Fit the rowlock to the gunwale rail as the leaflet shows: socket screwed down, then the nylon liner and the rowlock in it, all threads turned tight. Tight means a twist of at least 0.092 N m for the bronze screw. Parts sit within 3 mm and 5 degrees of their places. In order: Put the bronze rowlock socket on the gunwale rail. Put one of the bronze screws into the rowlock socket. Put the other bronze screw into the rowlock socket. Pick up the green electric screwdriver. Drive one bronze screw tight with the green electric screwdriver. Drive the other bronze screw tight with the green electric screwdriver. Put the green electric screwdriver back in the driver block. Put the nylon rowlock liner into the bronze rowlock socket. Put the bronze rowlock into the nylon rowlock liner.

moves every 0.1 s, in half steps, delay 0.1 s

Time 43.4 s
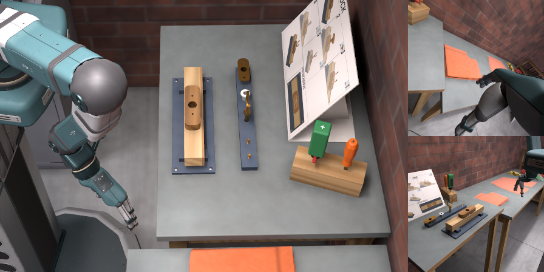C555 R446859450500600501573500432096t515488623i521606624m504606625e453728438

hold
Rm500498500
Ri498500500m500481499
Ri496500500m500456485
Ri495500500m501444462
Ri496500500m502456456
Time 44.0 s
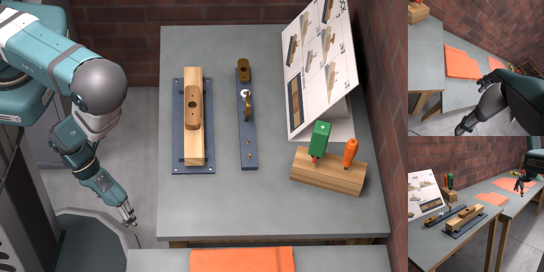C555 R446859450500600501573500432087t515488623i519605624m504575619e453728438

Rm502480467
Rm501495485
Rm501498493
Rt500501501i500498501m500500495
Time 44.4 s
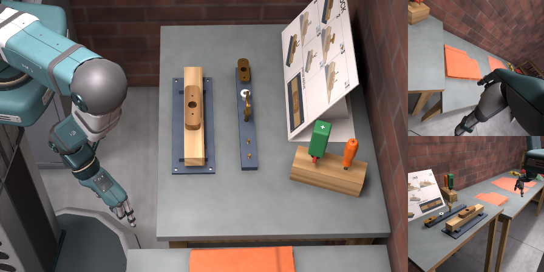C555 R446859450500600501573500432072t515488623i516605624m506544579e453728438

R514498507498494498500t500511501i500483501m500500496
R537496519494486494500t500512501i500484501
R562494532493476489500t500513501i500487500
R581492542491470485500t500509501i499489500
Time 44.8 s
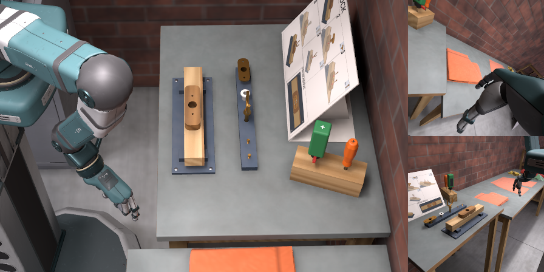C555 R450858452503600498578496437055t515496624i516590625m506544574e455728441

R593490547491470481500i499494500
R597488551493470479500t500503498i500494500
R596488553493472479500t500507499i500497500
R596490557493474479500t500509500
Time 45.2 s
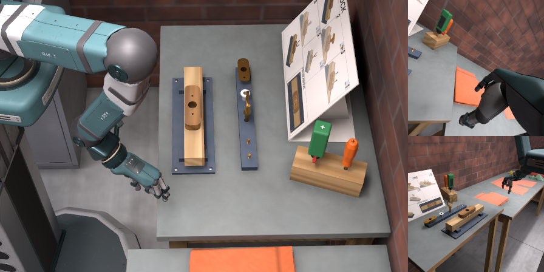C555 R470856461516599495588483456043t515505625i515582625m506544574e465728456

R592490561496474478500t500509500i501488499m500500499
R587490566498476478500t500504500i500499500m500499500
R581490574500476478500t500508499i501492499m500500499
R574490582502478478500t500500499i500506501m500500501
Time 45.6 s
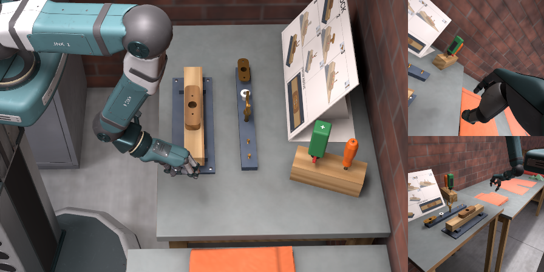C555 R489854474532595496591469472031t515514625i515576625m506543574e472729472

R568492587503478480500t500499500i500504500
R562492593505478480500
R551492598507478480500
R543492601509478483500
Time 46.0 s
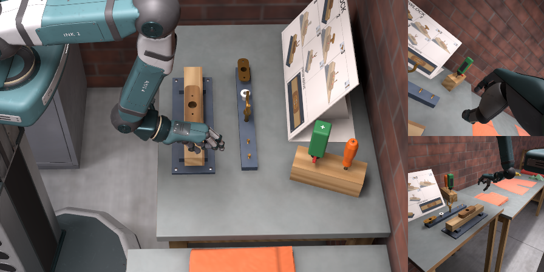C555 R503852492545589504589456486033t515514624i515580625m506544575e475731487

R537494603511478485500
R530494606511478485500
R524494608513478487500
R522494608513480489500
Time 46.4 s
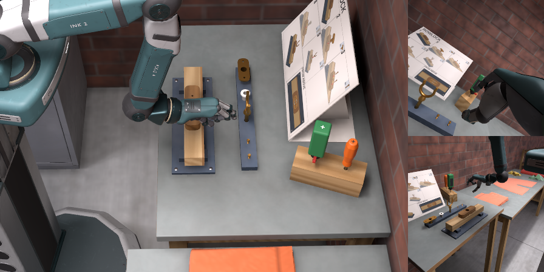C555 R510850514552583518585448496034t515513624i515580625m506544575e475735502

R520496608513480491500
R520498608515480493500
R522504608514482497500
R524508608514484501500
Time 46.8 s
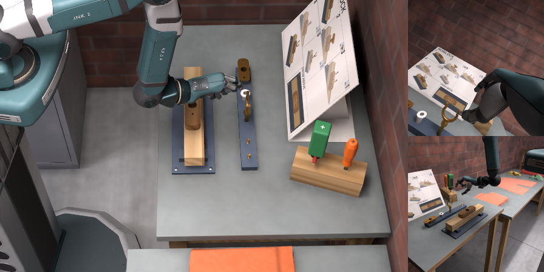C555 R515850536553578533582443502034t515513624i515580625m506544575e473737516

R524514608513486509500
R525522606513488517500
R525530600510490525500
R525536596508492531500
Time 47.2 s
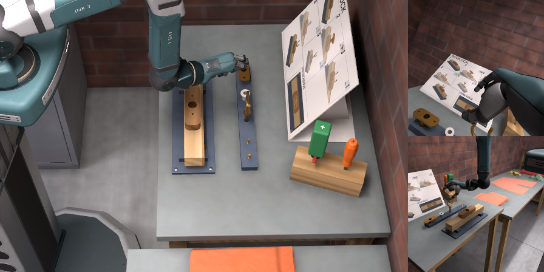C555 R520854558543578545586449505034t515513624i515580625m506544575e470740527

R524540586505496536500
R521542572501500538500
R520544558497502538500
R519544549495504538500
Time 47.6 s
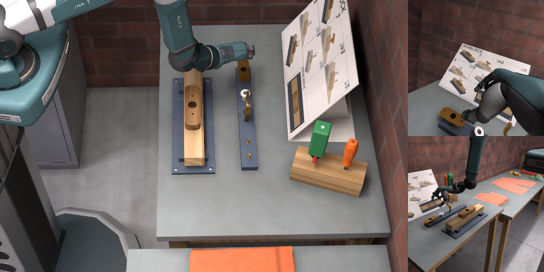C555 R524863575522585548596472506034t515513624i515580625m506544575e467741534

R517540543496504534500
R514532535496504530500
R508526525496504522500
R507516517497504514500
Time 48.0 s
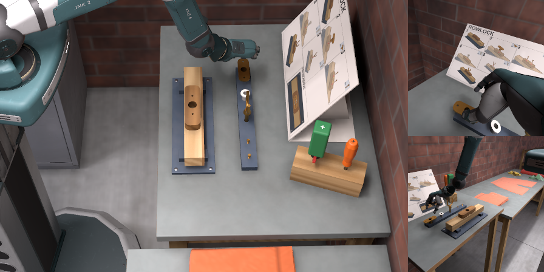C555 R526871584503589545600495503034t515513624i515580625m506544575e465746537

R504510506497502508500
hold
hold
hold
hold
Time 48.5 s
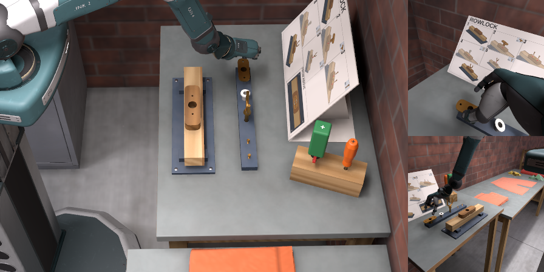C555 R527873585499590544600500502034t515513624i515580625m506544575e465748538

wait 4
R504518498
R506536498
R506546496
R506544496
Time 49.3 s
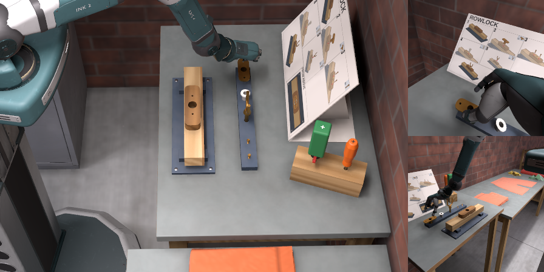C555 R527876585499590543600500502034t515513624i515580625m506544575e465752538

R504540494
R502534496
R500526498
R500520498
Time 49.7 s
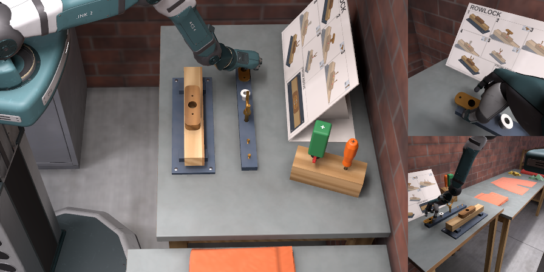C555 R528885585499590543600500502034t515513624i515580625m506544575e465760537

R500512498
hold
hold
hold
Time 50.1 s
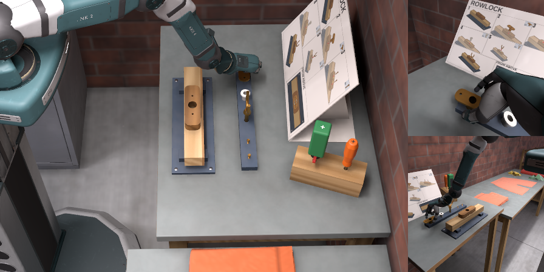C555 R528887584499590543600500502034t515513624i515580625m506544575e465763537

Rt500506500i500495500
R500500500500500500500
hold
Rt500504500i500496500
Rt500504500i500496500
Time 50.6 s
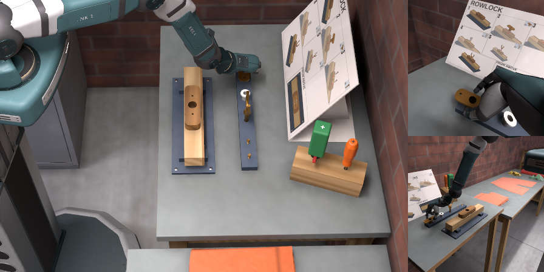C555 R528888584499590543600500502026t515519624i515575625m506544575e465763537

Ri500496500
Rt500504500i500496500
Rt500504500i500496500
Rt500505500i500496500
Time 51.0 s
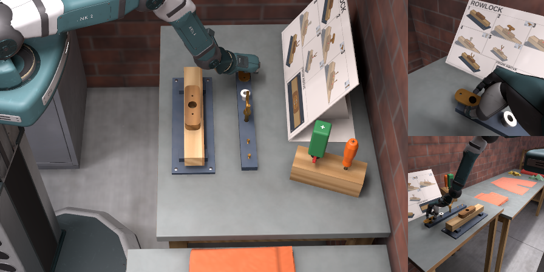C555 R528888584499590543600500502020t515522625i516571625m506544575e465763537

Rt500499500i500496500
Rt500504499m500500499
Rt501512497i501490497m500500497
Rt501520495i502483495
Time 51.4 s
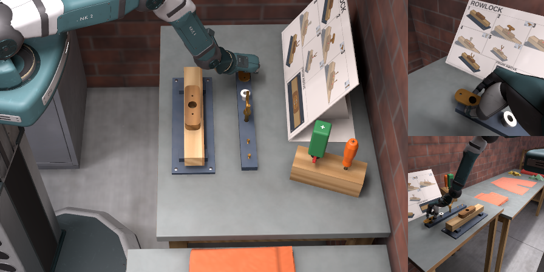C555 R528887584499590543600500502018t515523625i516569626m506544574e465763537

Rt501520494i502482494m500500497
R500498500t501520495i502482495m500500497
Rm500500497
Rm500500497
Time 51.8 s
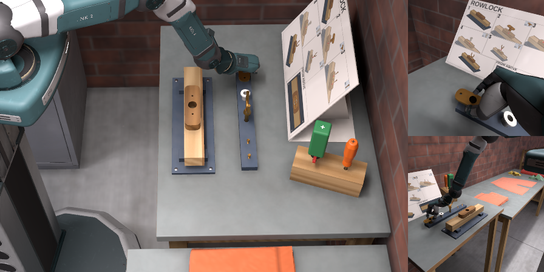C555 R528887584499590543600500502016t515525624i515568625m506544570e465763537

Rm500500497
hold
R500488500t502519495m500500497
R500470500
R498446496m500500497
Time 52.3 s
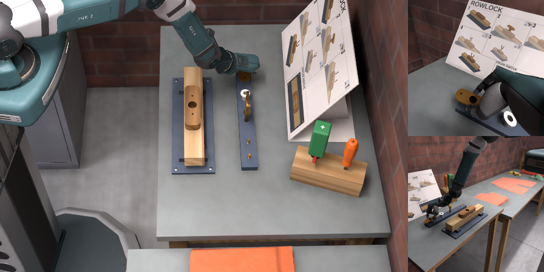C555 R528887584499590543600500502016t515525624i515568625m506544567e465763537

R493424491
R485410483500502500500
R472408470m500501499
R457422455500504500500
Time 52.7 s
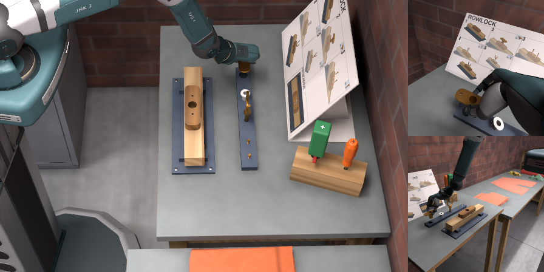C555 R527873583500590544600500501016t515525624i515568625m506544564e466747537

R444446440500504502500
R435470429500506502500
R429486423500506502500
R427494421500508500500
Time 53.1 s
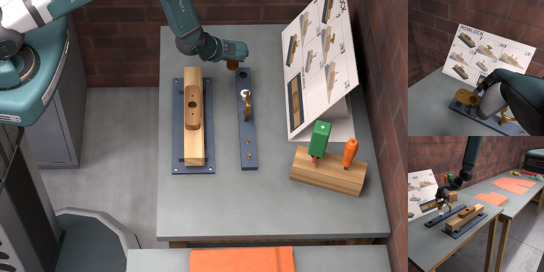C555 R517861571501590544600500498016t515525624i515568625m506545563e465731533

R427498421500508500500
R427500421500508502500
R431498423500510502500
R437500429500510500500
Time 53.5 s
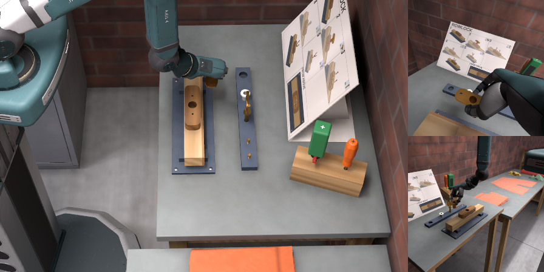C555 R502860554504590543600500492016t515525624i515568625m506545563e466726528

R446504440500508500500
R461510459500506502500
R479516478
R493516491
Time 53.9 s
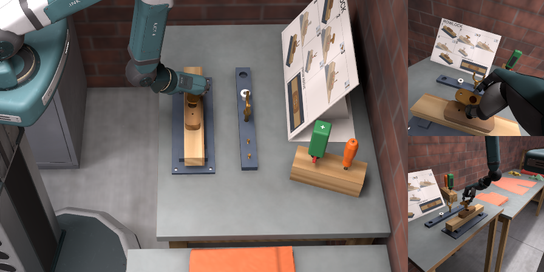C555 R491861542506590543599500486016t515525624i515568625m506545563e468727524

hold
hold
hold
R500500500
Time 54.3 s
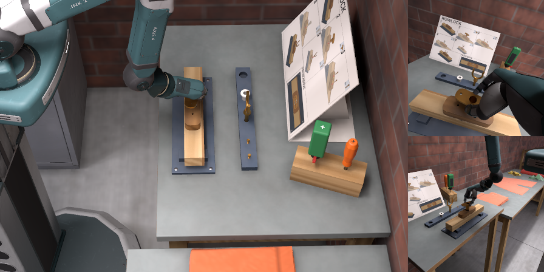C555 R490863541506590543599500486016t515525624i515568625m506545563e469729524

hold
hold
hold
R500506500
R500514500
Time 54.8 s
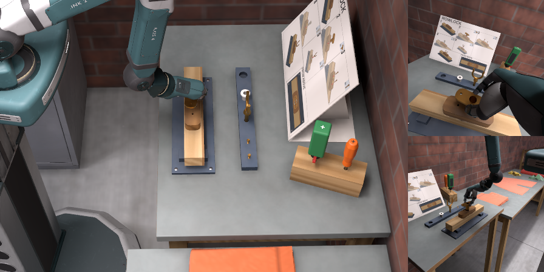C555 R490863541506590543599500486016t515525624i515568625m506545563e469729524

R500518500
R500514500
R500508500
hold
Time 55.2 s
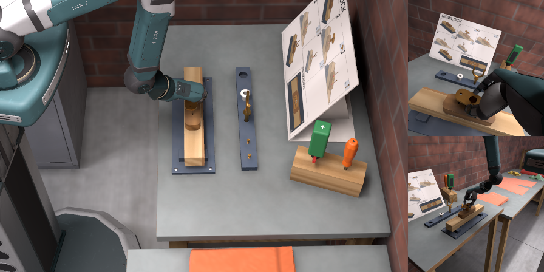C555 R490866541506590543599500486016t515525624i515568625m506545563e470733524

hold
hold
R500508500498498500500
R500516500494494500500
R500516500488488499500
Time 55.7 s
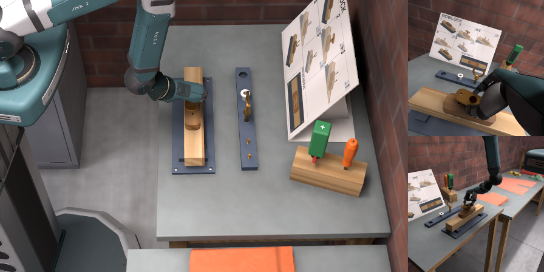C555 R490867541506590543599500486016t515525624i515568625m506545563e470734524

R502510502484482501500
R502508502482482501500
R502508502486484501500
R500508500490488501500
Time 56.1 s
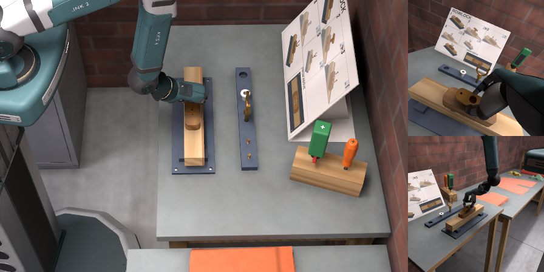C555 R490870541502594534600499497016t515525624i515568625m506545563e470734525

R500508500
R500506500498498500500
hold
hold
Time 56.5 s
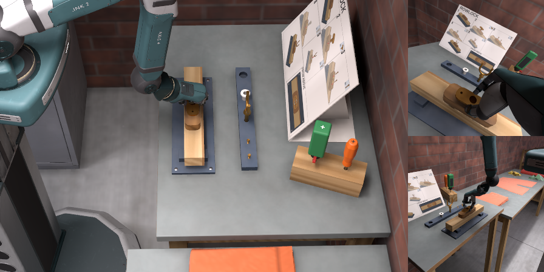C555 R490872541499596529600500502016t515525624i515568625m506545563e470735525

Rt501514496i502485496
Rt501505499i501495499
Rt500499500i500501500
Rt500497500i500503500
Rt500495500i500505500
Rt500492500i500508500m500499505
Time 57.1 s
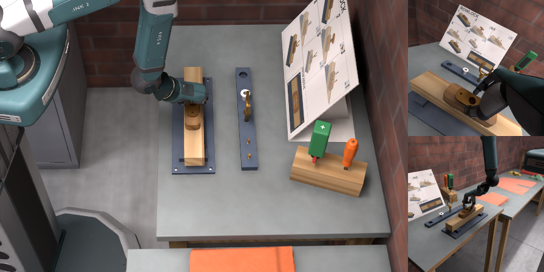C555 R490872541500596529600500502020t515523624i515571625m506545563e470735525

Rt500494500i500506500m500498507
Ri500503500m500498508
Rt500499500m500500506
Rm500501504
